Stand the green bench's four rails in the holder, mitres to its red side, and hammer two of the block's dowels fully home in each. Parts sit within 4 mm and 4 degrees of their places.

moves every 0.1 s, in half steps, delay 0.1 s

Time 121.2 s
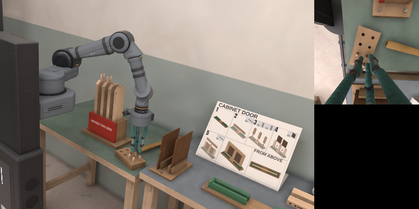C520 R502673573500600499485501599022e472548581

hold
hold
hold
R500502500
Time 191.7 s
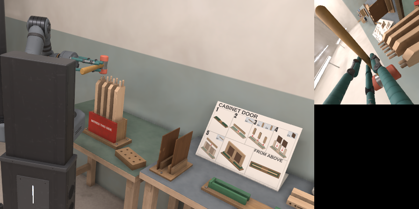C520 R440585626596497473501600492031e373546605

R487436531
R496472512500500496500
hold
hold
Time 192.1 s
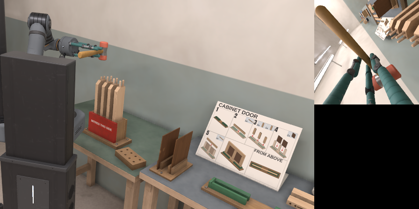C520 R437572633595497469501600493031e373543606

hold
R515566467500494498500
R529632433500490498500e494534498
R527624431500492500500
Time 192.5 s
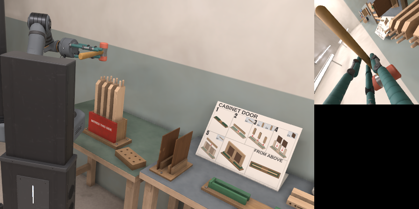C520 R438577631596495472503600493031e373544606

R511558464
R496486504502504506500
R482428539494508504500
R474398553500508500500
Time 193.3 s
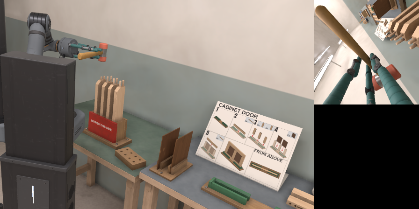C520 R436572633595497470500600492031e373543606

hold
hold
hold
R512500500502502500500
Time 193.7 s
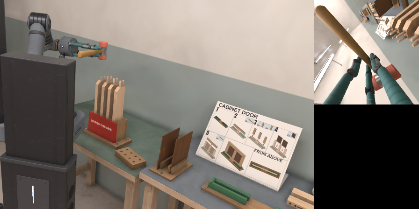C520 R436571633595495470502600492031e373543606

R522514493
R525574463500496500500
R519636431500490498500e488538500
R509616436500492500500
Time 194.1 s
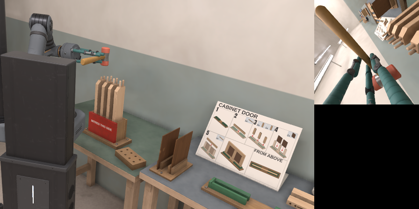C520 R441583628596494472504600493031e374544607

R501550468
R496474512500506508500
R492420544494508506500
R488396553498508500500
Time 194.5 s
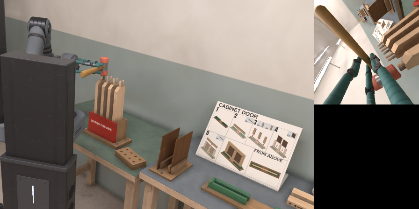C520 R441588625596496473502600493031e373548607

R490410542
R500492502500498496500
R512598449500492496500e490530502
R513626433500490496500
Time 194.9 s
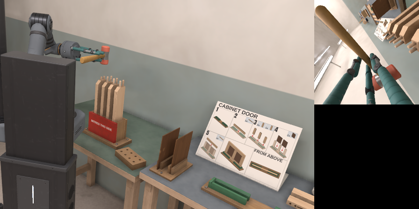C520 R440580629596496471502600493031e374544607

R504570458
R498496498502504506500
R491436534494508506500
R488400553498506500500
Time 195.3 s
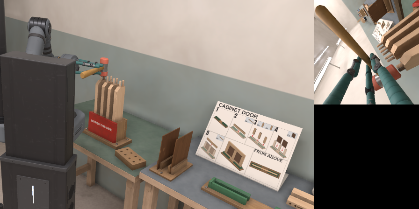C520 R441590624596496473502600492031e373548607

R490402546502506498500
R495428532502504496500
R499466516
hold
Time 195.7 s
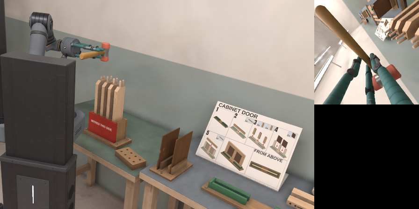C520 R439572633595497469501600493031e375543607

hold
hold
hold
R490498500
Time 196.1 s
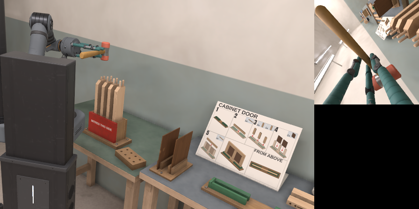C520 R439572633595496469502600493031e375543607

R484508495500498500500
R499562468500494500500
R523622435500490498500e490530496
R529620433500492500500
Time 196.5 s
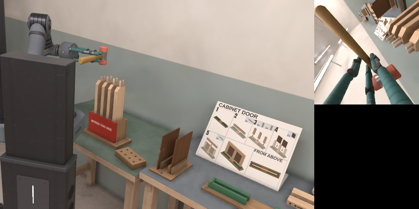C520 R438581629596495473503600493031e373544607

R514566459
R498494500500504506500
R483434537492508506500
R476400553498506500500
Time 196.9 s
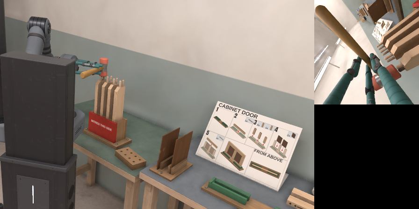C520 R440590624596496474502600492031e373548607

R478402547502506498500
R485428535502504496500
R495466516
hold
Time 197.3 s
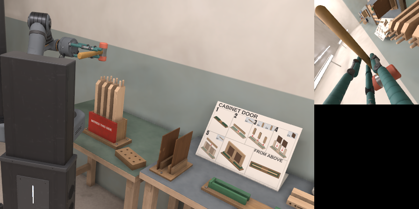C520 R436572633595497470500600493031e373543606

hold
R500498500
hold
hold
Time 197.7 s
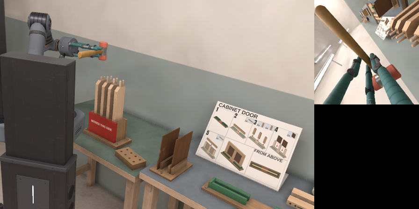C520 R436572633595496470502600492031e373543607

hold
R515562467500496500500
R531630435500490500500e494532500
R529626431500492500500
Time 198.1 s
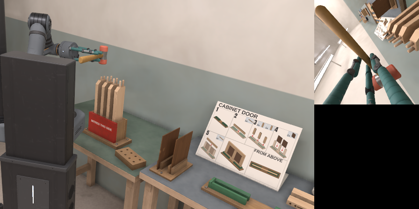C520 R439581629596495473503600492031e373544607

R512564459
R496494500
R481436535494506506500
R472400553498508502500
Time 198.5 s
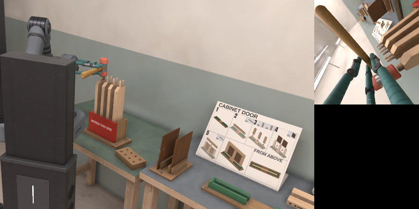C520 R440590624597496475502600492031e373548607

R474404547502508498500
R483430533
R495466514
R498490502500500496500
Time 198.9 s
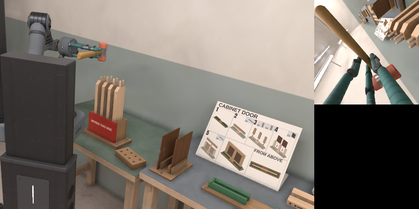C520 R436572633595497470500600493031e373543606

hold
hold
hold
hold
R519562467500496498500
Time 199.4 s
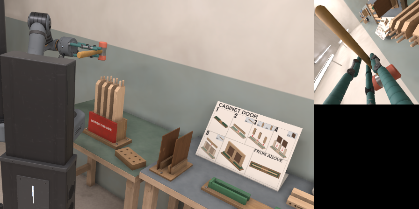C520 R436572633595496470501600492031e373543607

R535628435502490498500e496530500
R533624433500492502500
R514566459
R496494500502504506500
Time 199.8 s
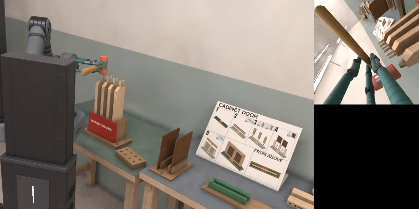C520 R441592623597494476505600492031e373548608

R479434535494508506500
R472400551498508500500
R474402545502506498500
R483430531
